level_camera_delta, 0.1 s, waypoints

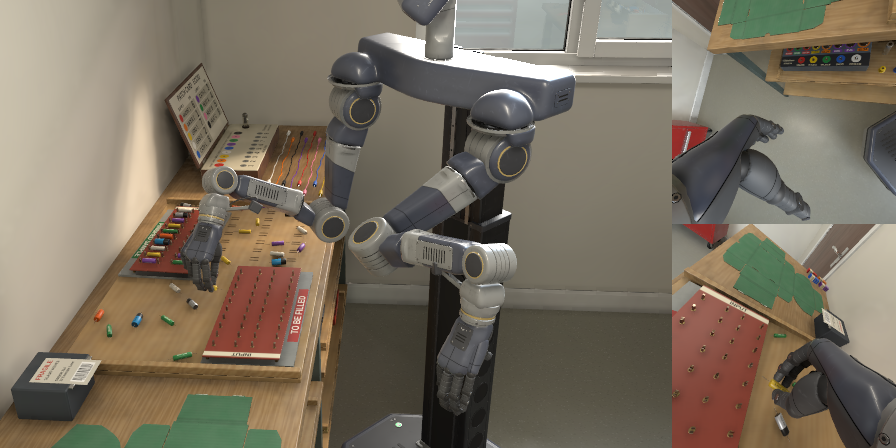R -297 863 1434, -1 100 0, -32 0 -95, 7, tips 15 35 124, 23 57 125, 6 57 125, -10 42 60, -22 40 54. L 225 830 1048, 32 91 27, 69 -42 59, 96, tips 15 12 123, 21 -106 124, 4 -106 125, -13 -107 122, -28 -104 102. Base. Camera 965, 0 44 90, 100 1 0

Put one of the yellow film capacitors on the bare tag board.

R549503485500492499493t500506498i500497500m500498499r500500500l500501499 L500500500 B500501500
